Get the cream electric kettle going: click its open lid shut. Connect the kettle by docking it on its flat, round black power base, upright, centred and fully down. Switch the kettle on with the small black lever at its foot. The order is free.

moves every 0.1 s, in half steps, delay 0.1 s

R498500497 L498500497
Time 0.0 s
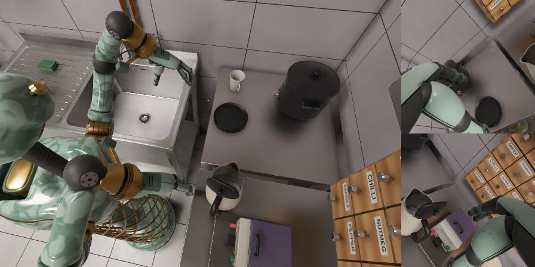C562 R478622280500600500600500503080t513490603i518589604m503590605e435610237 L477618357500600500400500497081t513510603i518411604m503411605e423615376

Lt506497501i500497499m500499500
Lt531478501i501492497m500492499
Lt548452489i503479488m500481496
Lt542431472i504474481m500470487
Lt510425460i504477481m500471483
Lt488444467m500485489
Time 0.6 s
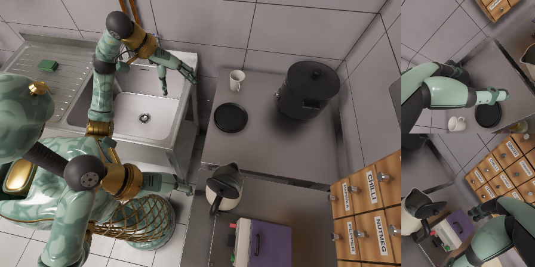C562 R478622280500600500600500503080t513490603i518589604m503590605e435610237 L478618357500600500400500497065t560469595i520393594m503391601e423615376

L496500498t485471482i501495495m500491492
Lt493491494i500500499m500497497
Lt497499500i499516509m500507505
Lt500502502i498536510m501530513
Lt502504503i498543502m501547508
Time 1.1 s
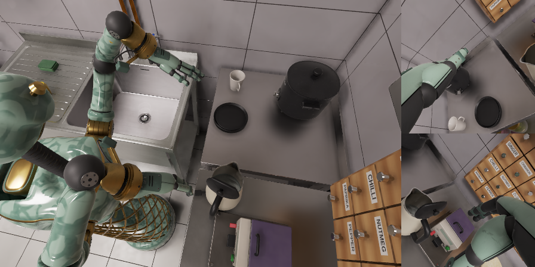C562 R478622280500600500600500503080t513490603i518589604m503590605e435610237 L477618357500600500400500497023t553416563i522387588m503375589e423615376

Lt502503503i498532495m501543498
Li499516494m500526494
Lt499500501i500506497
Lt501501501m500504498
hold
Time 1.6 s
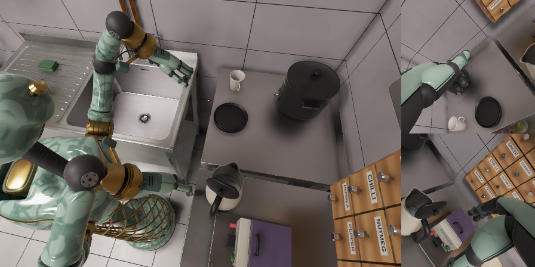C562 R478622280500600500600500503080t513490603i518589604m503590605e435610237 L477618357500600500400500497000t554419566i519432589m504428594e423615376

R494500487 L503494498499496496500
R492500469 L515488497498490487500
R489500443 L524480493497484481500t501501500
R485502416 L531476492496482476500
R484502400 L535474491497480473500t499500500
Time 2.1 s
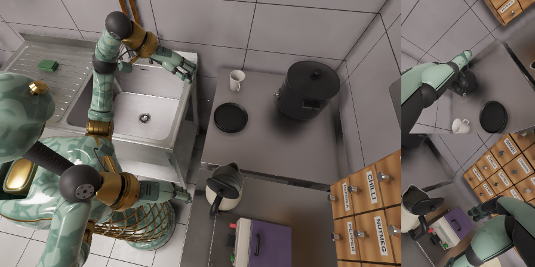C562 R478622273500600500600500503080t513490603i518589604m503590605e434611231 L481615357508600499401508489000t555419567i520433589m504429593e423615375

R483500394 L536472493497480473500t499500500
R483500394 L536472496496482472500
R484500396 L534470497495484470500e513502494
R483500401 L534468497495484470500e517502493
R484500407 L534466497495486470500
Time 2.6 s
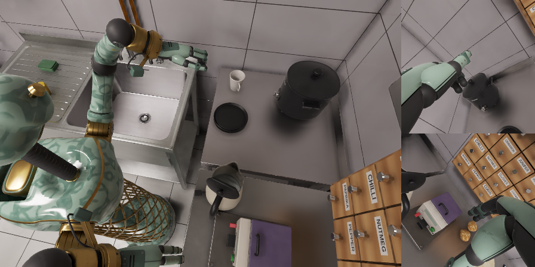C562 R474622244500600501600500503080t513490603i518589604m503590605e428619214 L493607356534594499410532472000t554420567i520433589m504429593e425614372

R487500425 L533464495494488468500
R489500450 L531462492495490467500
R492498474 L529462490495492467500
L528460491495494467500
L522464493496496472500
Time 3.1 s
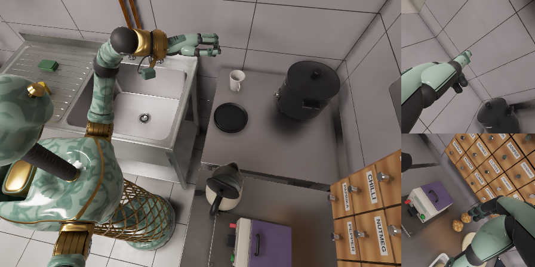C562 R472623226500600501600500503080t513490603i518589604m503590605e425624208 L503596353560580500427555461000t554420567i520433589m504429593e427613370

R498500504 L516472495496498476500
L508484497497498485500
L502494499
hold
hold
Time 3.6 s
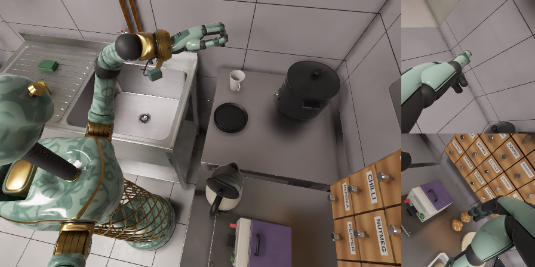C562 R472623226500600500600500503080t513490603i518589604m503590605e425624208 L508590352573568500438566457000t554420567i520433589m504429593e428612368

hold
hold
L496502505
R496498505 L494502506
hold
R496500505 L493500504
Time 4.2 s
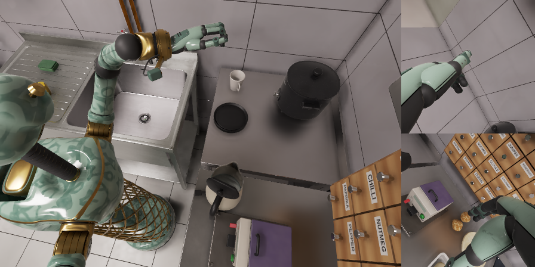C562 R472622226500600500600500503080t513490603i518589604m503590605e425624208 L508590352573568500438566457000t554420567i520433589m504429593e428612368

L495500503
hold
hold
L498500501501500497500
L503496498500498493500
L511488495500496488500
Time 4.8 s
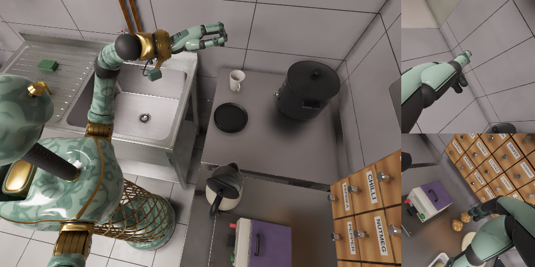C562 R472623227500600500600500503080t513490603i518589604m503590605e425624208 L508589352574567500439567458000t554420567i520433589m504429593e428613369

L518482488501496483500
L525476479502498474500
L528472467502502467500
L529470452504506462500
L528470436505514461500
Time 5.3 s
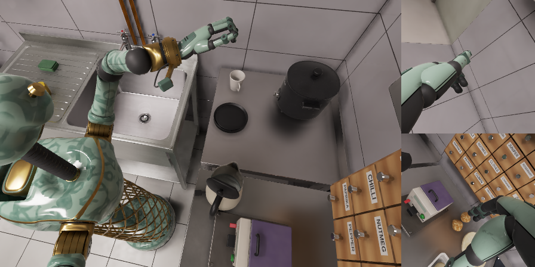C562 R472623227500600500600500503080t513490603i518589604m503590605e425624208 L516583345587549502457580458000t554420567i520433589m504429593e431612365

L526476416509522458500
L523484394511532459500
L516500372517544465500
L506524352520554472500
L493552337524562482500e538520463
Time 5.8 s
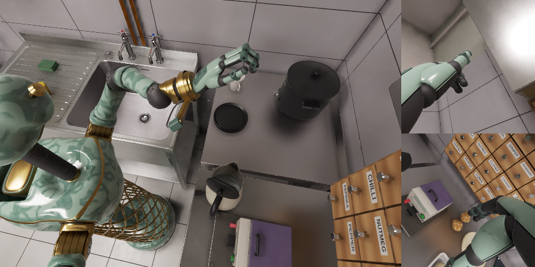C562 R472623226500600500600500503080t513490603i518589604m503590605e425624208 L524578315596517478478595479000t554420567i520433589m504429593e439614358

L479582330530568495500e533520459
L462614329537572509500e533524459
L448640341543572522500e533526459
L433658362552568535500e529526460
L423666397560556544500
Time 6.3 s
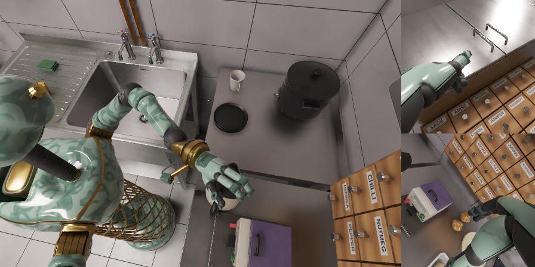C562 R472622226500600500600500503080t513490603i518589604m503590605e424624208 L515609267562539432472592527000t554420567i520433589m504429593e447619347

L427656440564538549500e517520467
L438632479562520548500e515518471
L456608510561500541500e511514473
L469588530557486532500e508512476
L483570543553476525500e506510477
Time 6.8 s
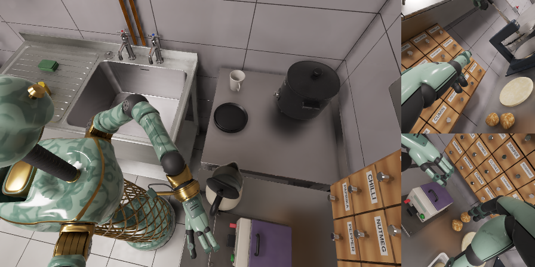C562 R472622227500600500600500503080t513490603i518589604m503590605e425624208 L499647257520590461450544575000t554420567i520433589m504429593e451622340

L493552550546470520500e505510478
L500538555540464514500e503508479
L503526555536462507500e501508480
L504514553529464505500e502508482
L504508546523466502500e501506483
